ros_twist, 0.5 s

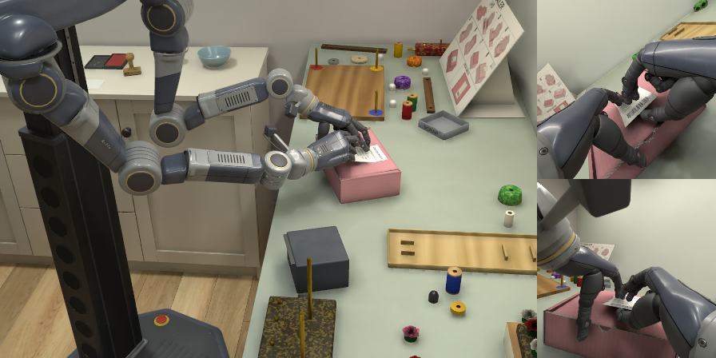R 462 351 98, 3 80 -60, 66 43 62, 20, tips 15 29 125, 24 64 125, 6 64 125, -10 40 66, -21 39 60. L 445 390 70, 24 4 -97, -89 -40 -23, 96, tips 15 12 123, 24 -106 124, 6 -107 126, -10 -40 66, -22 -39 60. Base. Camera 1073 -1029 978, -43 72 -54, 87 49 -4

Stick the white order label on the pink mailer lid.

right_twist: {linear: {x: -0.021, y: -0.018, z: -0.003}, angular: {x: 0.00, y: 0.00, z: 0.00}}
right_gripper: {position: 0.020}
right_thumb: {thumb_x: 0.000, thumb_y: 0.000, thumb_z: 0.000}
right_index: {index_x: 0.000, index_y: 0.000, index_z: 0.000}
right_middle: {middle_x: 0.000, middle_y: 0.000, middle_z: 0.000}
right_ring: {ring_x: 0.000, ring_y: 0.000, ring_z: 0.000}
right_little: {little_x: 0.000, little_y: 0.000, little_z: 0.000}
left_twist: {linear: {x: 0.001, y: -0.001, z: -0.003}, angular: {x: 0.00, y: 0.00, z: 0.00}}
left_gripper: {position: 0.096}
left_thumb: {thumb_x: 0.000, thumb_y: 0.000, thumb_z: 0.000}
left_index: {index_x: 0.000, index_y: 0.000, index_z: 0.000}
left_middle: {middle_x: 0.000, middle_y: 0.002, middle_z: -0.002}
left_ring: {ring_x: 0.000, ring_y: 0.000, ring_z: 0.000}
left_little: {little_x: 0.000, little_y: 0.000, little_z: 0.000}
cmd_vel: {linear: {x: 0.000, y: 0.000}, angular: {z: 0.000}}
